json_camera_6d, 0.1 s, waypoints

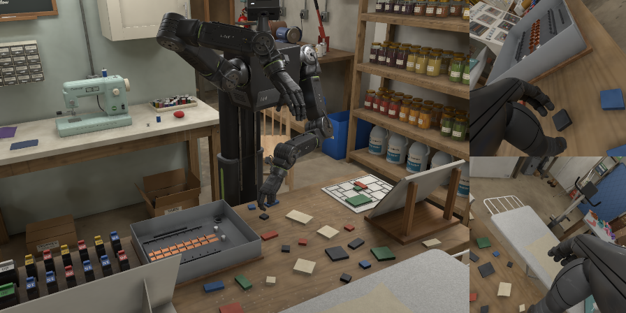R 161 -128 1204, 3 91 41, 62 30 -72, 81, tips 13 -10 103, 18 89 104, 3 90 105, -11 90 102, -24 88 86. L 120 178 1537, 4 91 41, 66 -33 67, 38, tips 13 -14 104, 20 -64 105, 5 -65 105, -8 -34 55, -18 -33 50. Base. Camera 837, -3 -91 -41
{"right": {"position": [0.161, -0.128, 1.204], "rotation": [0.785, -0.275, 0.556, 0.619, 0.302, -0.725], "gripper": 0.081, "thumb": [0.013, -0.010, 0.103], "index": [0.018, 0.089, 0.104], "middle": [0.003, 0.090, 0.105], "ring": [-0.011, 0.090, 0.102], "little": [-0.024, 0.088, 0.086]}, "left": {"position": [0.120, 0.178, 1.537], "rotation": [-0.749, -0.241, 0.618, 0.662, -0.332, 0.672], "gripper": 0.038, "thumb": [0.013, -0.014, 0.104], "index": [0.020, -0.064, 0.105], "middle": [0.005, -0.065, 0.105], "ring": [-0.008, -0.034, 0.055], "little": [-0.018, -0.033, 0.050]}, "base": [0.000, 0.000, 0.000]}

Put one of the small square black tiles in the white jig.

{"right": {"position": [0.161, -0.128, 1.205], "rotation": [0.784, -0.275, 0.557, 0.620, 0.301, -0.725], "gripper": 0.081, "thumb": [0.013, -0.010, 0.103], "index": [0.018, 0.089, 0.104], "middle": [0.003, 0.090, 0.105], "ring": [-0.011, 0.090, 0.102], "little": [-0.024, 0.088, 0.086]}, "left": {"position": [0.110, 0.187, 1.534], "rotation": [-0.728, -0.252, 0.638, 0.685, -0.314, 0.657], "gripper": 0.038, "thumb": [0.013, -0.015, 0.105], "index": [0.020, -0.064, 0.105], "middle": [0.005, -0.064, 0.105], "ring": [-0.008, -0.034, 0.055], "little": [-0.018, -0.033, 0.049]}, "base": [0.000, 0.000, 0.000]}
